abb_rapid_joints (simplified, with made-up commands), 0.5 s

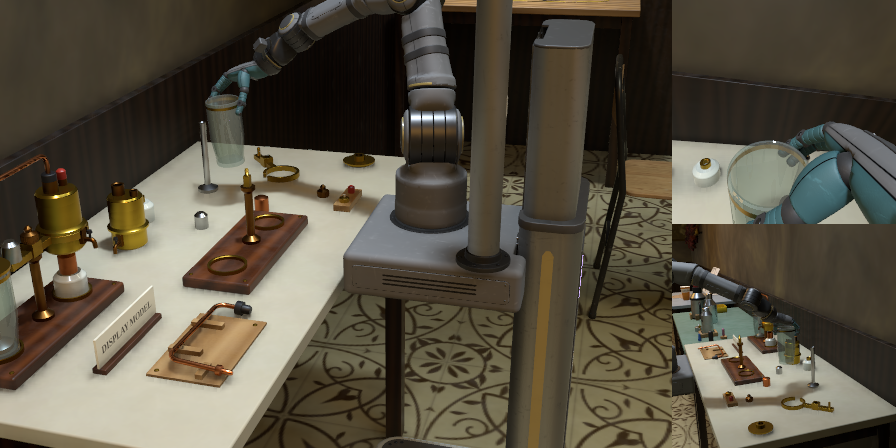R joints 76 23 49 101 33 32 -22, 530 -165 216, 23 52 -82, 91 -41 -1, 65, tips 12 0 105, 20 77 106, 5 77 105. Torso joints 519. Base. Camera -230 1491 733, 28 -87 -40, -96 -29 -3
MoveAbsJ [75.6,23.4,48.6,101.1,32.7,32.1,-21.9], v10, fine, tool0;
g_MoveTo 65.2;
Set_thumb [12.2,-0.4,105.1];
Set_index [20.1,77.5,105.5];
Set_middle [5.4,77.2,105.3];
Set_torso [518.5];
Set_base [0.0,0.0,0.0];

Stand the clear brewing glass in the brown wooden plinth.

MoveAbsJ [74.5,22.1,61.7,110.9,35.8,29.2,-28.5], v300, fine, tool0;
g_MoveTo 50.2;
Set_thumb [13.8,13.9,105.8];
Set_index [19.7,67.9,105.9];
Set_middle [5.2,72.7,105.0];
Set_torso [519.4];
Set_base [-0.1,-0.1,0.0];
